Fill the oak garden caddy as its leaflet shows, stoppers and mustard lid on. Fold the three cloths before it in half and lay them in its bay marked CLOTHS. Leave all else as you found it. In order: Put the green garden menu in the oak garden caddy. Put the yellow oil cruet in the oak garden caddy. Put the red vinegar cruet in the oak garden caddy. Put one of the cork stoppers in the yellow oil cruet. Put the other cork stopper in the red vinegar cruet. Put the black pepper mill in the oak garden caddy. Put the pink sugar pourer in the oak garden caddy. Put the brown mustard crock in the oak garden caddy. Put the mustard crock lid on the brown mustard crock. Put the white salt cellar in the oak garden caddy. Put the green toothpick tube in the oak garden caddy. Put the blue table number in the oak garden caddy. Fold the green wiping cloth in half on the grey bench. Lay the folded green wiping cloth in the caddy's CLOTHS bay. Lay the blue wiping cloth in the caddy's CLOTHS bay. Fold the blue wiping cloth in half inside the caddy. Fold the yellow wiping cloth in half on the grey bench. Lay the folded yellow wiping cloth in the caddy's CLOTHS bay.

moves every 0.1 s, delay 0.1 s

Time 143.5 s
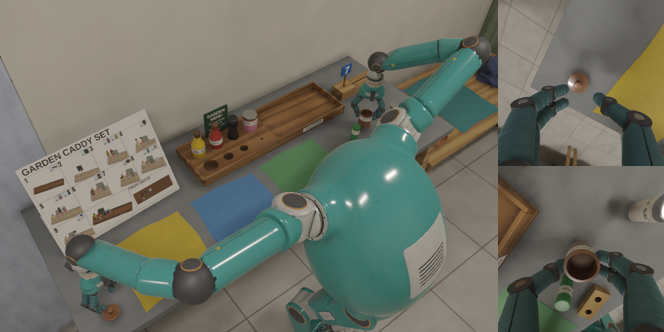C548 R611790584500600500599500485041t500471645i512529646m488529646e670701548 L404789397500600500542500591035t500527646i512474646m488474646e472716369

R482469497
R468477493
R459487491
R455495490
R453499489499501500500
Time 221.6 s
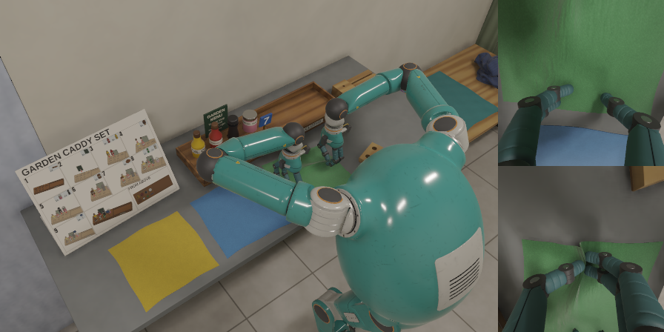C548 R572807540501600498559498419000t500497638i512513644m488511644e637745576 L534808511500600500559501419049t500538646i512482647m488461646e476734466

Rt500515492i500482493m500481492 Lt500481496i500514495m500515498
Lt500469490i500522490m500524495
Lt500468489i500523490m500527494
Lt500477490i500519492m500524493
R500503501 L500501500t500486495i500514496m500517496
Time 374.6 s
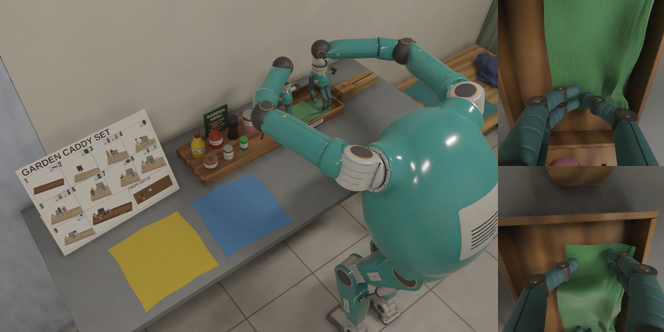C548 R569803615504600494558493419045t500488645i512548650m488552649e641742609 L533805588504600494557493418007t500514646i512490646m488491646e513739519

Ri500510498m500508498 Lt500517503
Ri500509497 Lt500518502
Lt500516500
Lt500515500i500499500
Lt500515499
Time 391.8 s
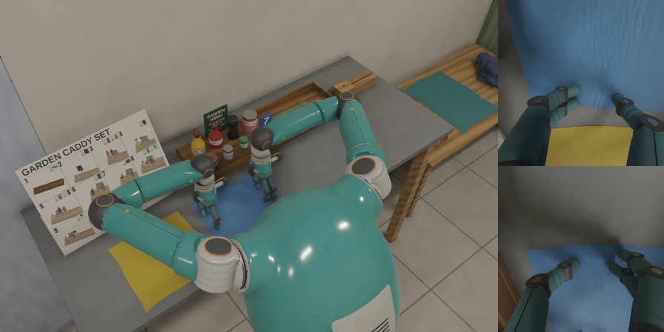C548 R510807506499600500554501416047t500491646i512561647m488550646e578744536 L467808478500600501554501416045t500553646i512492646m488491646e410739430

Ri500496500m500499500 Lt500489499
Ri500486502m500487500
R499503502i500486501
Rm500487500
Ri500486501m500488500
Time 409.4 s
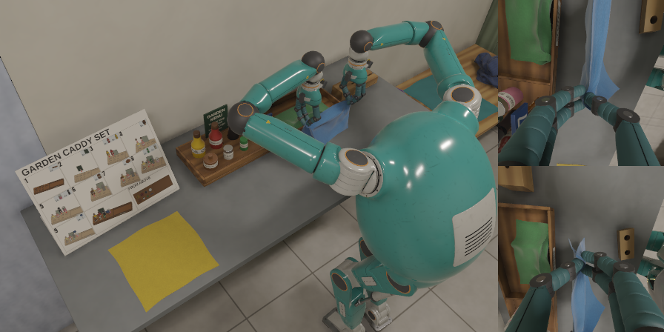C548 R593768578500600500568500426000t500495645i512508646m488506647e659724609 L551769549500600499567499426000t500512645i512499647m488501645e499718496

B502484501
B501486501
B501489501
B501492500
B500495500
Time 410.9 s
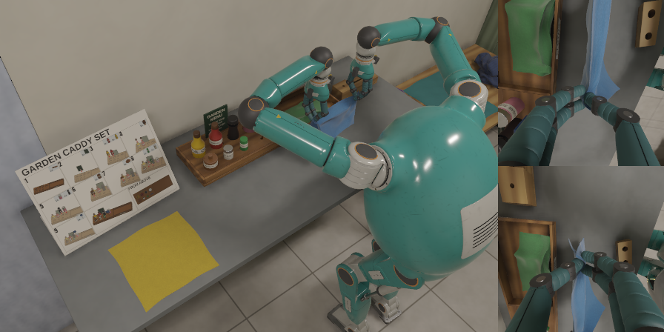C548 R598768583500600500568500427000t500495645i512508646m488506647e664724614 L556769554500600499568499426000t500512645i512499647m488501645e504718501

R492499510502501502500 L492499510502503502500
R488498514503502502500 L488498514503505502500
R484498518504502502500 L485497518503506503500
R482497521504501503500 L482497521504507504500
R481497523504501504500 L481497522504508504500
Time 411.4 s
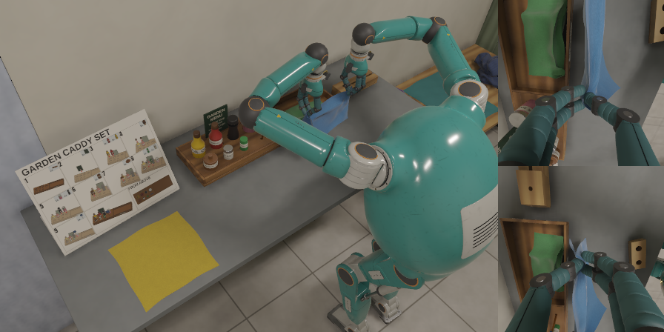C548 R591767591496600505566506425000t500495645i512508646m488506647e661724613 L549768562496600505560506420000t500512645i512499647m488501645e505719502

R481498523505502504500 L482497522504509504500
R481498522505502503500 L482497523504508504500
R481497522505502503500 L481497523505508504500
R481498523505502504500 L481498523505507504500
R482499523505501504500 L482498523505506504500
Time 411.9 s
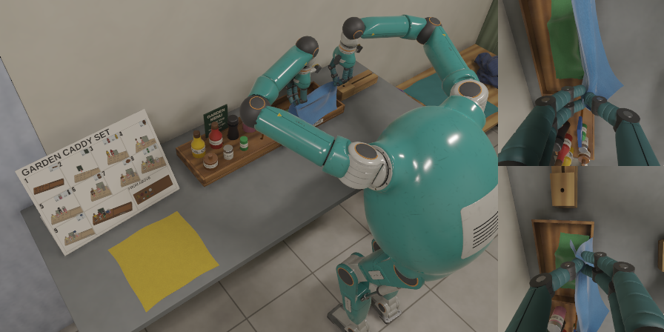C548 R580766603490599514563517424000t500495645i512508646m488506647e657724613 L539767575490599513546516413000t500512645i512499647m488501645e505720504

R483499524506501504500 L483499523505505505500
R483500524506501504500 L484500523506505506500e503499505
R483501524506500505500 L484501524506504506500e503497504
R483500524506500505500 L483500524505504505500e503500505
R483500524506500505500 L483500524505504505500
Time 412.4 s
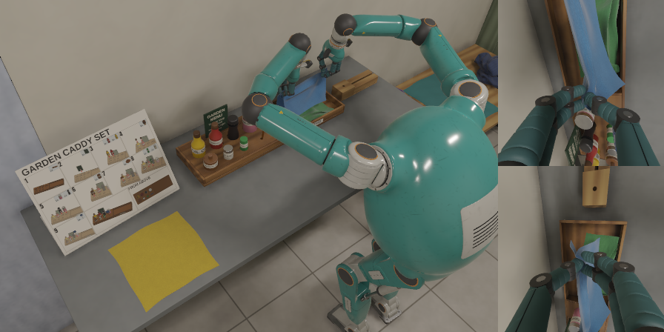C548 R571766617483596524560529426000t500495645i512508646m488506647e653725612 L530767588483596524537529411000t500512645i512499647m488501645e507720507

R483501523506501505500 L483501523506504505500
R485506522507501505500 L484505522506504506500
R486510520507500505500 L486509520506503506500
R490515514505500504500 L491515514505502504500
R495517507503500502500 L495518507503501502500
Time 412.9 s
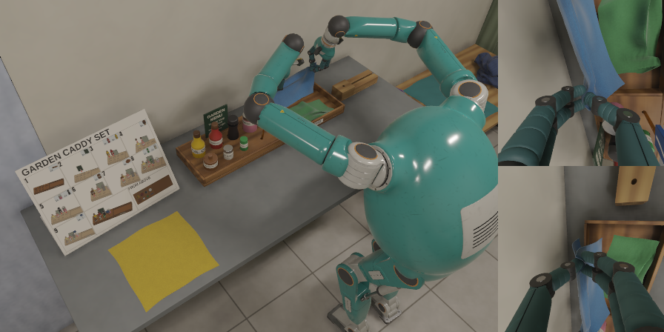C548 R563769628475591534557542429000t500495645i512508646m488506647e651728612 L522770599476591534528540413000t500512645i512499647m488501645e508723510

R499515502502500501500 L498515502502500501500
R500509500 L500509500501500501500
R501504500 L500504499501500501500
hold
hold
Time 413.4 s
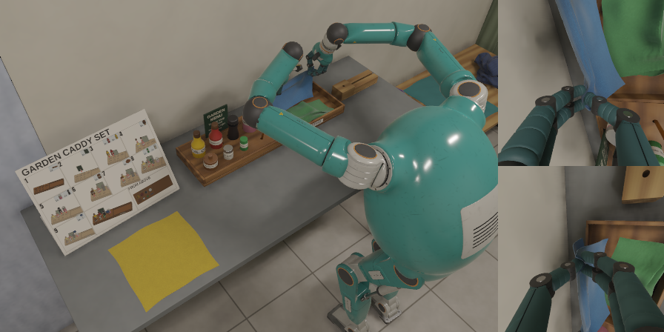C548 R562774628475590536556544430000t500495645i512508646m488507647e651730612 L521775599474590536527542414000t500512645i512499647m488501645e507726509

hold
hold
hold
hold
hold
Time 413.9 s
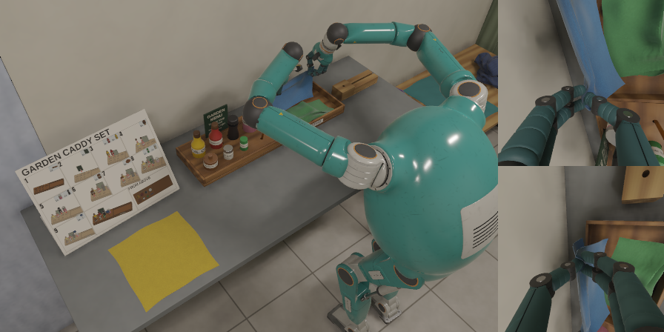C548 R562774628475590535556544430000t500495645i512508646m488507647e651730612 L521775599475590536527542414000t500512645i512499647m488501645e507726509

hold
hold
hold
hold
hold
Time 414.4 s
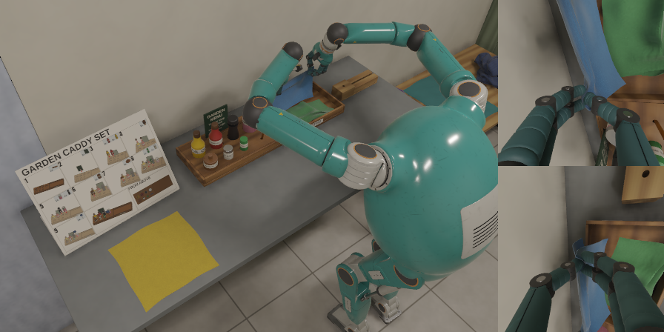C548 R562774628475590536556544430000t500495645i512508646m488507647e651730612 L521775599475590536527542414000t500512645i512499647m488501645e507726509

hold
hold
R500499500 L499498501
R499497501501500501500 L499495502
R498494503 L497491504501501501500
R498491504502500501500 L496489506502502502500
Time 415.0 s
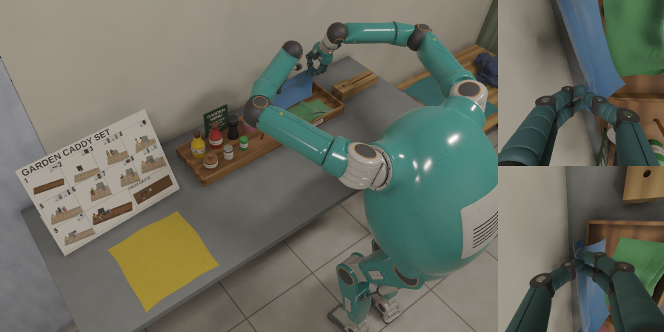C548 R562773629474589536556545430000t500495645i512508646m488507647e651730612 L521773600474589537527543414000t500512645i512499647m488501645e508725509

R495490507502501502500 L492490511502503504500
R493491510503502503500 L489492515502503505500
R491494513504503504500 L488495518503504505500
R490496514504504505500 L487498519503504505500
R489499514504504506500e497499499 L487500518503504505500
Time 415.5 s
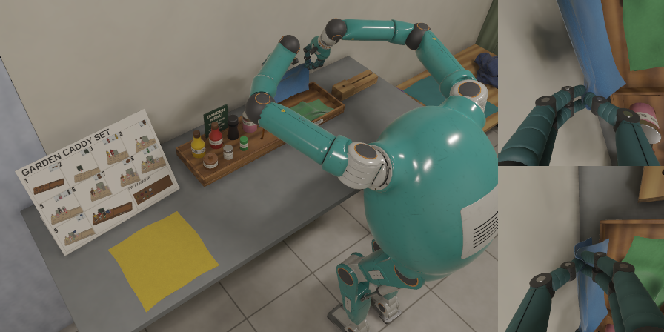C548 R558768635470586542550552431000t500495645i512508646m488507647e649729612 L515769608470585542518549414000t500512645i512499647m488501645e510724513

R490500514503503505500 L487500518503504505500
R492500512503503504500 L488500516502504505500
R493501509502502503500 L490501513502503504500
R496501506502501502500 L493500509502502503500
R497499504501501502500 L496500506
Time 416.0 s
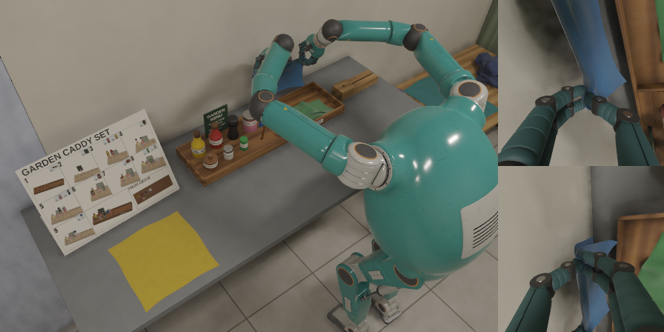C548 R553769640467581548543558431000t500495645i512508646m488507648e647729611 L509769616466581547509553416000t500513645i512499647m488501645e512725516

hold
hold
hold
hold
hold
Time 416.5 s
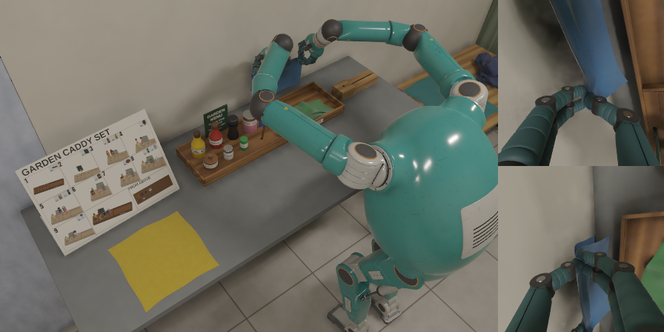C548 R553768641466581548542559431000t500495645i512508646m488507648e647729611 L509769617466581548508553416000t500512645i512499647m488501645e512726516

hold
hold
hold
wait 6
R500502500 L500502500
R501504500 L500504499
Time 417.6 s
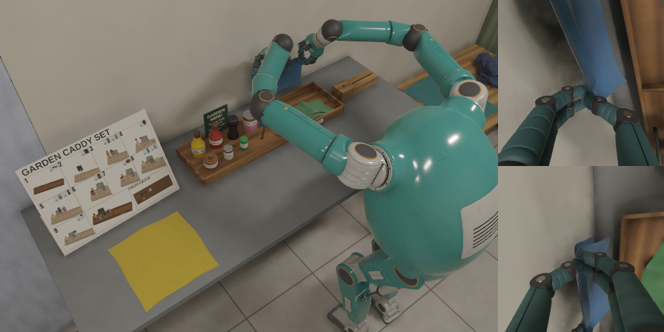C548 R553768641466581548542559431000t500495645i512508646m488507648e647730611 L509769617466581548508553416000t500512645i512499647m488501645e512726516

R501507500 L500508499
R501509500 L501511498
R501512499500500499500 L502515497499500499500
R502514497499500499500 L502516496499499499500
R503514495499499499500 L504514493499498499500
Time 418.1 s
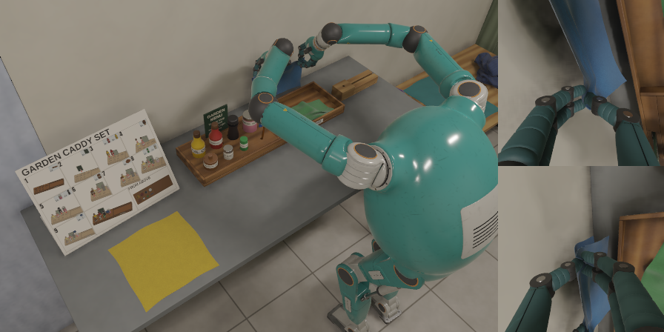C548 R554773640467581548543558431000t500495645i512508646m488507648e648732611 L510775616467582547509553415000t500513645i512499647m488501645e511728515

R505512494499499498500 L507511490499498498500
R507509492498499497500 L508507487498498497500
R508507489497498497500 L509505486498497496500
R509505488497498497500 L509503486498497496500
R510503488498498497500 L510503486498497497500
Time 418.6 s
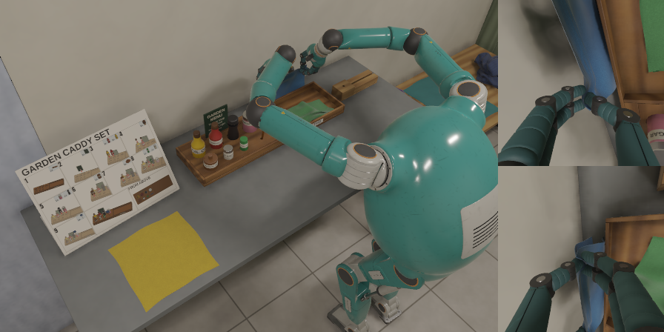C548 R557779636469584544547554430000t500495645i512508646m488507648e650734612 L514780610469584544516550415000t500512645i512499647m488501645e509729513

R509502488498498497500 L510502486498497497500
R509502488498498497500 L510502486498498497500
R509502488498498497500 L509502486498498497500
R509502487498499497500 L509502485498497497500
R509502487498499498500 L510502485499497497500
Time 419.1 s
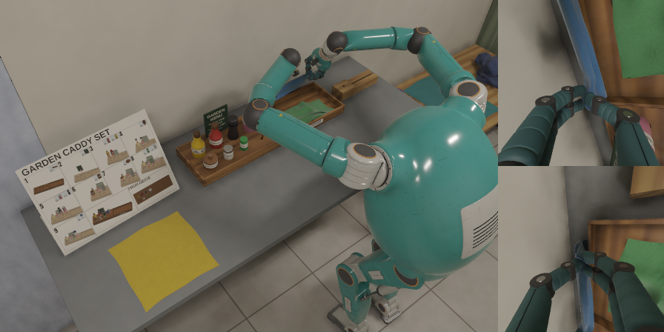C548 R562780629472587540552549430000t500495645i512508646m488507648e653733613 L519781602472587539522546414000t500512645i512499647m488501645e507729509

R509502488498499498500 L510502486499498498500
R509502488498499498500 L510502486499498498500
R509501487 L510502486498498498500
R510501487498500498500 L510502485498498498500
R509502488498499498500 L510502486499498498500
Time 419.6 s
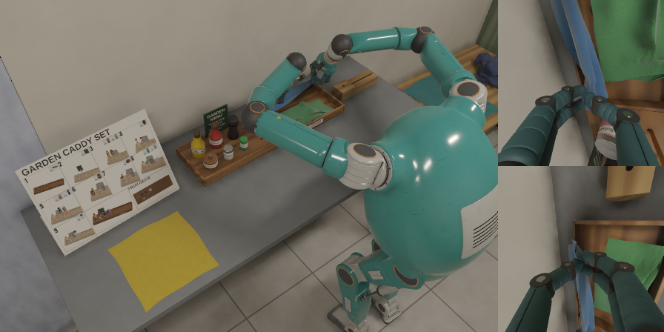C548 R567781622474589537554545429000t500495645i512508646m488507648e656733613 L525782594473589536528543414000t500512645i512499647m488501645e505729506

R509502488498499498500 L509502486499498497500
R509502488 L509502486499498497500
R508501489499500499500 L509501487499498498500
R506501491499499499500 L508501489499498499500
R504501494 L505501493499499499500
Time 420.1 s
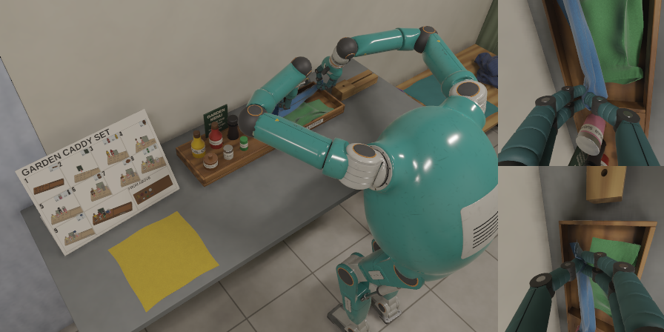C548 R571782616476591534556542429000t500495645i512508646m488507648e658733614 L530783587476591534533541415000t500512645i512499647m488501645e504729504

R502501497499500499500 L503501496499499499500
R501500499
hold
hold
R500498500 L499498501
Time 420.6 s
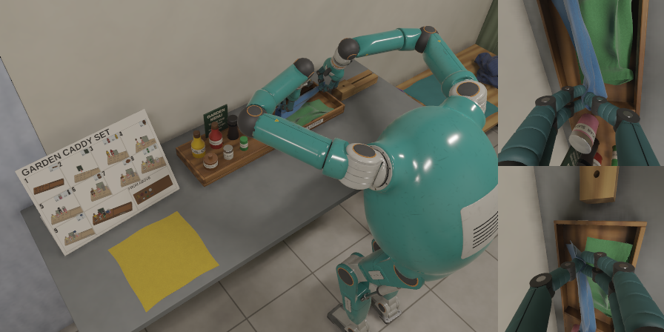C548 R572782614477591533557541429000t500495645i512508646m488507648e658733614 L531783585476591533535540415000t500512645i512499647m488501645e504729503

R499496501 L499495502500501501500
R499493502501501501500 L498491503500502501500
R498490503e499491499 L497489504501502501500
R497486503501502502500 L496486505501503502500
R497484504501502502500 L495484506501503503500
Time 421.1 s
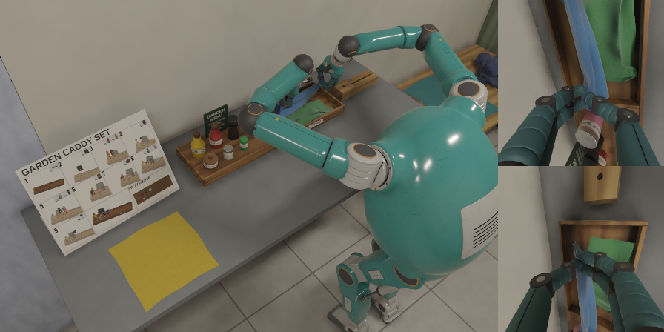C548 R571777615475591535555542428000t500495645i512508646m488507648e658730614 L530778587476590535531541414000t500512645i512499647m488501645e504726504

R497484505501502502500 L495483507501503503500
R496484506502502502500 L495483509501503502500
R494486508502502502500 L493487511501503503500
R492489510502502502500 L491490513501503503500
R491493513502502503500 L490494514501503503500
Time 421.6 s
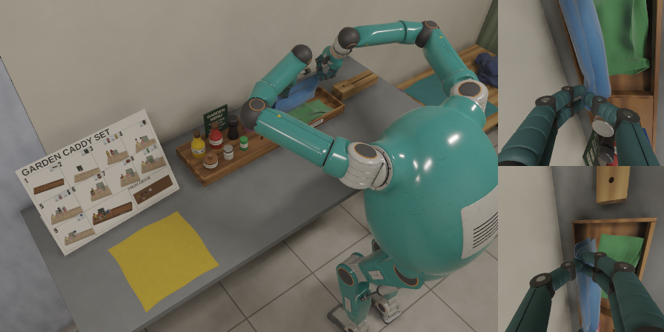C548 R568770619474589538551546427000t500495645i512508646m488507648e656727613 L526770593473589538524544413000t500512645i512499647m488501645e506723505

R490495514502501503500 L489496515502503503500
R490497514502501503500 L489497515502502503500
R490497514502502502500 L489497515502502503500
R491497514502502502500 L489498516501502503500
R490497514502501503500 L489498516501503503500
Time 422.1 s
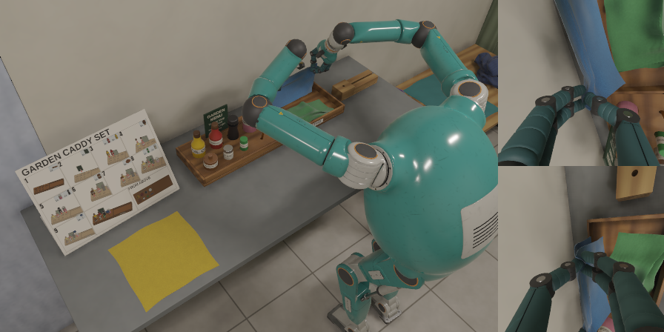C548 R563768627471586542546551428000t500495645i512508646m488507648e654727612 L520769601470586541518547414000t500512645i512499647m488501645e507723509

R490499515502501503500 L489498515502502503500
R490500515503501502500 L489499515502502503500
R490501514503501502500 L489500515502502502500
R490502514502501502500 L489501516502502502500
R490503514502501502500 L489502516502501503500
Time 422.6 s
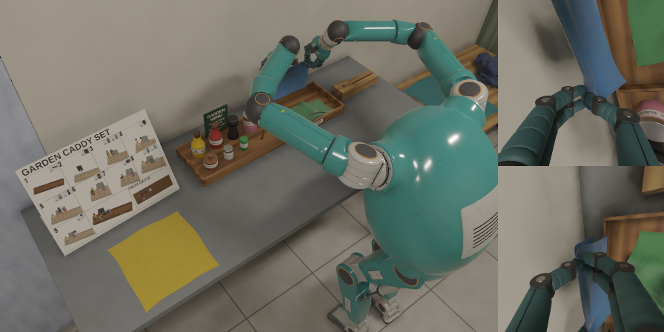C548 R557768635468583546543556429000t500495645i512508646m488507648e650729612 L514768610468584545512551415000t500512645i512499647m488501645e510724512

R491503514 L489503515501501503500
R491506512502500502500 L489505514501502502500
R493510510 L490508513502502502500
R496514506500501501500 L494513508
R499516502 L498517503500500501500
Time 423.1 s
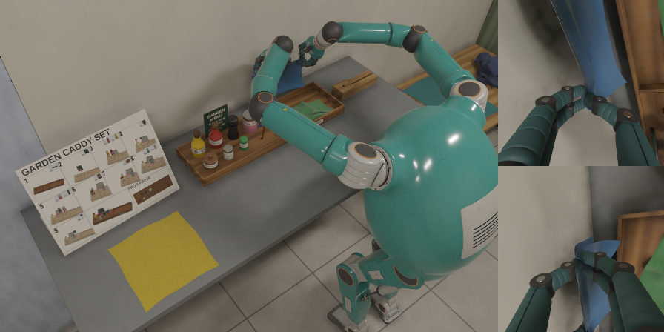C548 R553772641466581548541558430000t500495645i512508646m488507648e647732611 L509772617467581548508553416000t500513645i512499647m488501645e512727516

R502517498499501500500 L500518499499500500500
R504516495 L503517496499500499500
R506513491499501499500 L505515492499500499500
R508509489498500499500 L507512489498500499500
R509507487497500499500 L509509487498500499500
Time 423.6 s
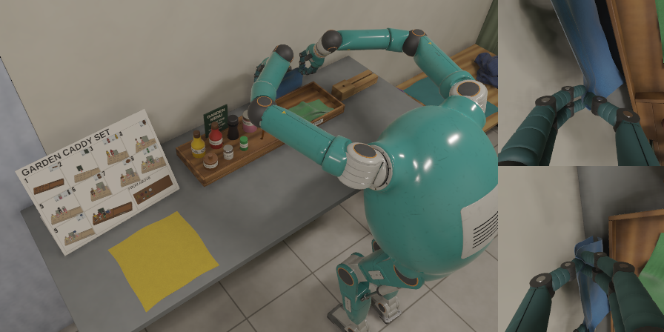C548 R555779637467582546541556428000t500495645i512508646m488507648e649735612 L511780614467583546509551414000t500513645i512499647m488501645e511731515

R511506486498500498500 L510509486498500499500
R511505486498500498500 L510508485498500498500
R510504487498500499500e507497502 L510507485497500498500
R510504487498500499500 L510507485
R510503486498500498500 L510506485498500499500
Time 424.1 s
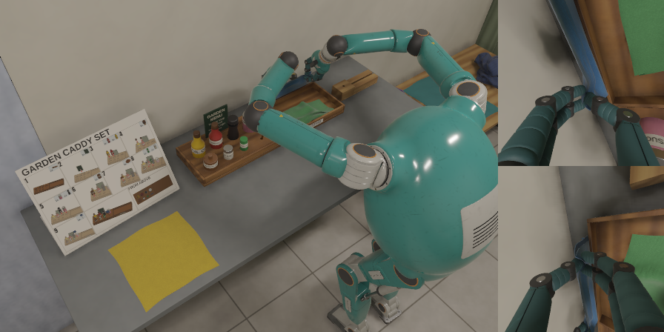C548 R561782630469585543542553426000t500495645i512508646m488507648e653735613 L517785606470585543510548413000t500512645i512499647m488501645e508732511

R510503485498500498500 L510505485498500499500
R510502486498500499500 L510504485498500499500
R510502486498500499500 L511504484498500499500
R510501486 L511503484498499498500
R510501486499500499500 L511503484
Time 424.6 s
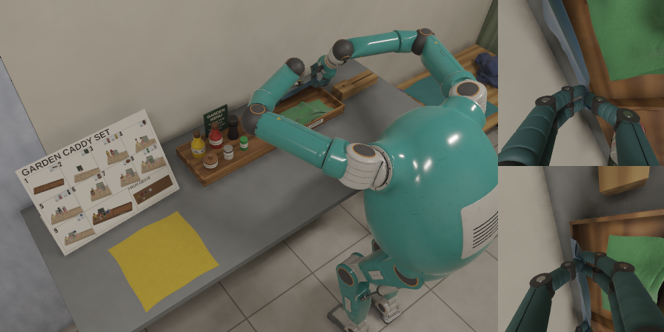C548 R566783622471587541543550425000t500495645i512508646m488507648e656735614 L523787597471587540512545411000t500512645i512499647m488501645e506732507

R511501486498500498500 L511503485499500499500
R511501486 L510503485498500499500
R510501486498501499500 L510503485498500498500
R509501488 L510502486
R507501490499500499500 L508502488499499499500
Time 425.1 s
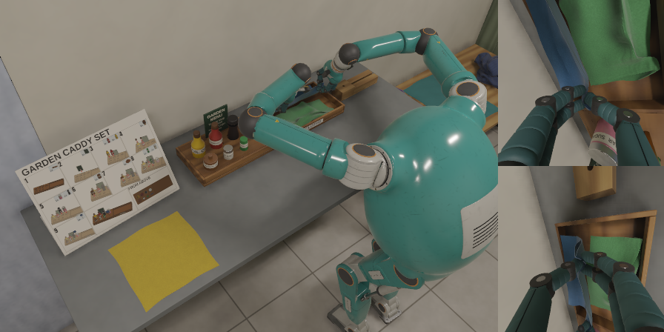C548 R572784615473588538543547423000t500495645i512508646m488507648e659735614 L529788589474589538513543410000t500512645i512499647m488501645e504732504

R505501493 L505501492
R503501496 L503501495499500500500
R502500498
hold
L500500500
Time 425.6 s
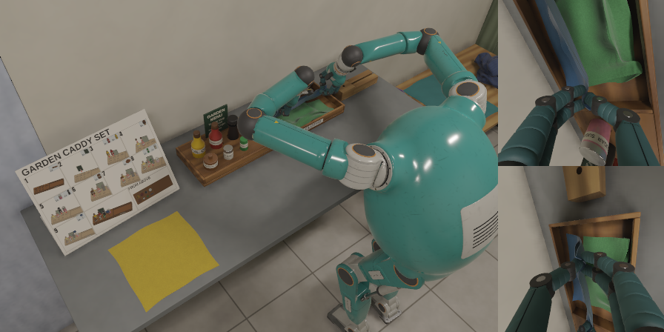C548 R573784612474589538544546423000t500495645i512508646m488507648e659735614 L530789587474589537514542410000t500512645i512499647m488501645e503732503

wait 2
R501500500 L501500499
R501500498499500500500 L501500498
R503500496499500499500 L502500496500499499500
R504500495499499499500 L504500493
R505501493 L506500491
R506502492499499499500 L506500491499499499500
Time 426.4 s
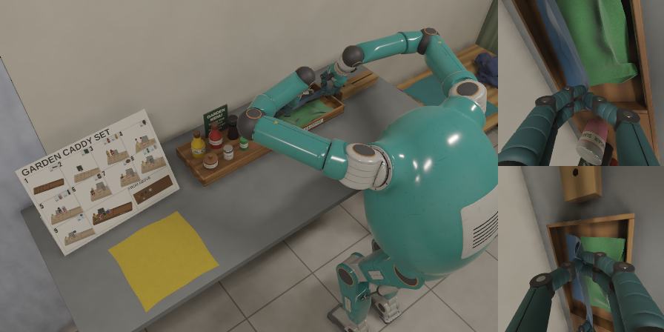C548 R575784610474589536545545423000t500495645i512508646m488507648e660735614 L532789585474589537515541410000t500512645i512499647m488501645e503731502

R505505494499499498500 L506500491
R503508497498499498500 L506500491500499499500e499496497
R501510498 L506502491500498499500
R500511500499499499500 L505504492499497498500
R500512501499499498500 L503509495499496497500
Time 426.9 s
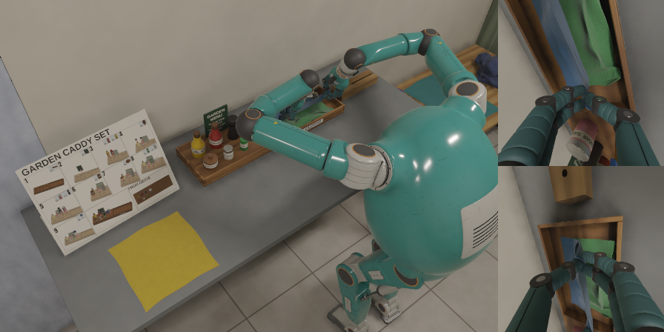C548 R576788608476591534547542422000t500495645i512508646m488507648e660737614 L535789580475590536518541410000t500512645i512499647m488501645e502731501

R500511502498499498500e499501500 L501511499499495496500
R499511501 L499512501499495496500
R499510501499499499500 L499511501499495497500
R500510501499499499500 L499509501499496497500
R500508501499499499500 L499508501499497498500
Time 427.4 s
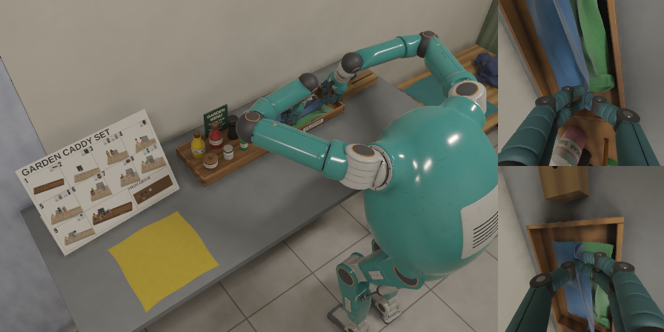C548 R576794609478592531550538422000t500495645i512508646m488507648e660739614 L536795579477592532528538412000t500512645i512499647m488501645e503734502

R500505500499500499500 L499506501499497498500
R500503500 L500504500
hold
hold
hold
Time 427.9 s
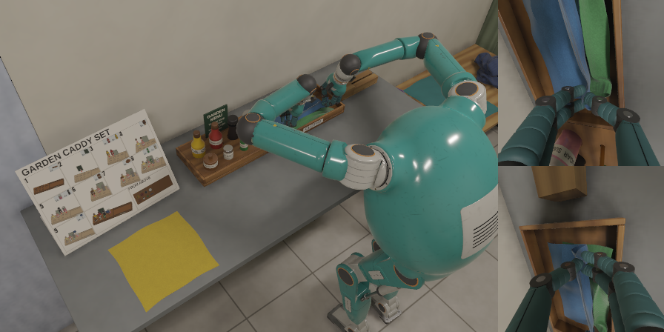C548 R576796609479593530551537422000t500495645i512508646m488507647e660740614 L535797579479593530532536412000t500512645i512499647m488501645e503735502

Rt500518490i500488495m500484492 Lt500483491i500514492m500511494
Rt500507494i500496497m500493495 Lt500491495i500503496m500501497
Rt500492499i500506500m500506498 Lt500502499i500489499m500487500
Rt500485500i500511501m500512499 Lt500508500i500483500m500481501
Rt500484501i500512501m500514500 Lt500510502i500482501m500480502
Rt500489501i500508501m500510501 Lt500507502i500488501m500488502
Rt500496501m500504501 Li500495501m500495501
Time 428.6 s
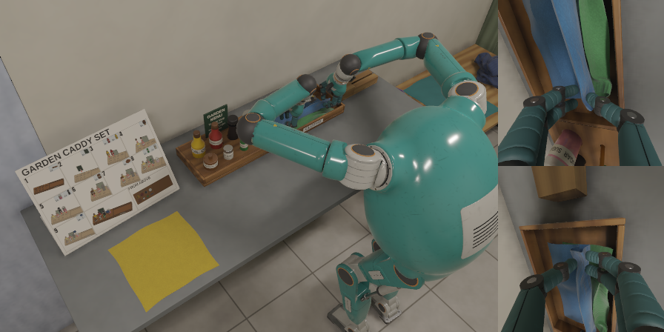C548 R576796609479593530551537422019t500481645i512517646m488517646e660740614 L535797579479593530532536412019t500519645i512483646m488483646e503735502

Ri500501500
Rt500501500 Lm500501500
Li500501500
hold
R500499499 L500499500501499500500
R501497498500499500500 L500497499
R501495497 L501495498501498499500
R502493497 L503492497501497499500
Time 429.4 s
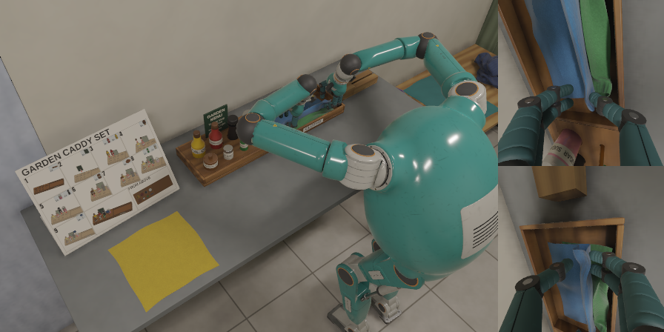C548 R576795608478593530551537422022t500480645i512519646m488519647e660739614 L535796579478593531533537413022t500521646i512481647m488481647e503735502

R503491496501499499500 L503490496501496499500
R504489495 L503489495500496499500
R503488495499499499500 L503489495499496498500
R503488496498499499500 L503489496499496498500
R503489497498499499500 L503489496499496497500
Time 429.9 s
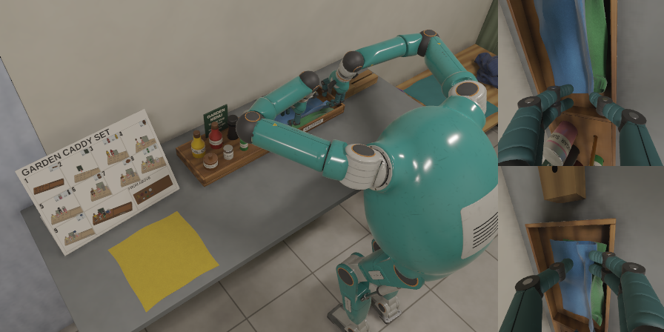C548 R578790606479593529553536423022t500480645i512519646m488519647e660736614 L537791577479593530540536416022t500521646i512481647m488481647e502732501

R503489496498499498500 L503489496499497497500
R502489496 L503489496499497498500
R502489496498500498500 L502490496499497498500
R502491497 L502491497499497498500
R502493498499500499500 L502492498499498498500
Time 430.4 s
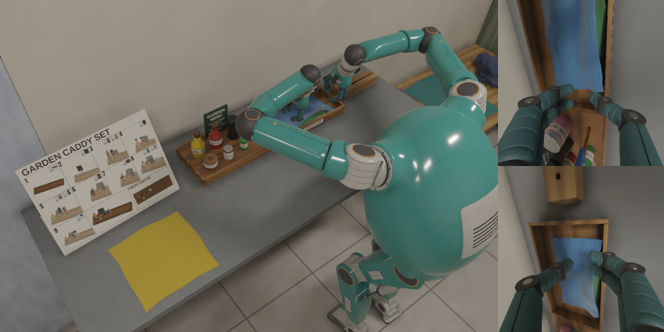C548 R579784604481595526555532423022t500480645i512519646m488519647e660733614 L538785575481594527547533418022t500521646i512481647m488481647e502730501

R502495498 L501495499499499499500
R501497499 L500497499
hold
hold
hold
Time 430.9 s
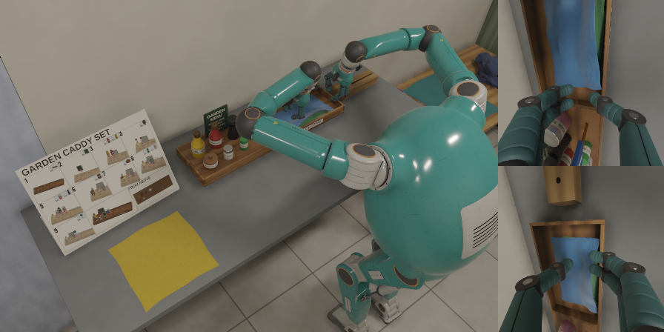C548 R580782603482595526555531422022t500480645i512519646m488519647e660732614 L539783574482595526549531418022t500521646i512481647m488481647e502729501

R498501501499500499500t500505500i500496500m500494499 L500502501499499499500t500494500i500506500m500505500
R497502502498499499500 L499503503
R495505504497499498500t500505500i500496500m500495500 L498505506498499498500t500494500i500506500m500505500
R494507505497500498500t500505500i500496500m500495500 L497507508497498497500t500494500i500506500m500505500
R492509507496500497500t500505500i500496500m500496500 L496509510496498497500t500496498i500503499m500502499
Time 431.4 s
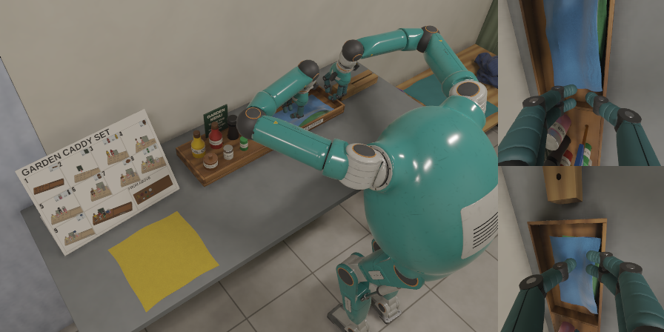C548 R578784604484596522556527422012t500485645i512515646m488514647e658733614 L538785576484596522551527419010t500514646i512487647m488487647e503730503

R490510508495500497500i500496500 L496510511496498497500t500490496i500508497m500507497
R490510508495500497500t500501500i500501500m500499500 L496510512495498496500t500499500i500501500m500502500
R491511508495500497500t500505498i500497499m500496499 L496510512495497496500
R491512507495500496500t500500501i500498500m500499500 L497511511495497496500i500498501
R491513506495500496500t500504498i500496499m500497499 L497513510496498496500
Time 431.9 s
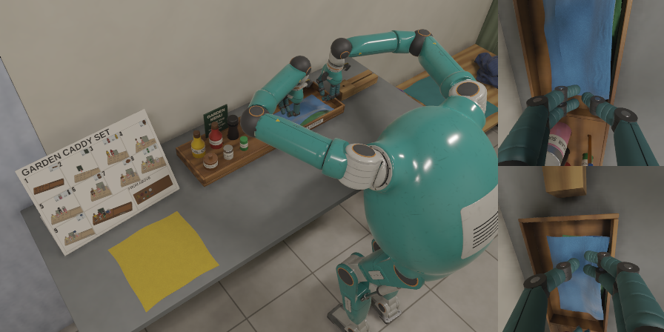C548 R573790608491599512557515420002t500491645i512511646m488509646e652737613 L536791582490599513557516419003t500510645i512490647m488490646e506734509

R493513505496500497500t500509496i500493497m500493497 L497514508497499497500
R494514503497500498500t500499501i500499501m500501501 L498515506497500498500
R496515502498500498500t500496502 L500515505497500498500
R496515501498500498500m500504502 L501515504497500498500
R497514501498500499500 L500514503498500498500
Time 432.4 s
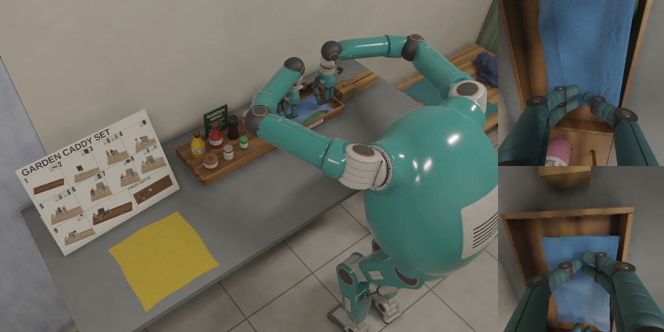C548 R570797610496600506558508419002t500490645i512510647m488509647e647741611 L536799585495600506558508419004t500511646i512490646m488490647e509738513

R498512500498500499500 L500512502498500498500
R499509500498500499500 L500508502
R499505500 L500504501499500500500
R499502501 L500502501
hold
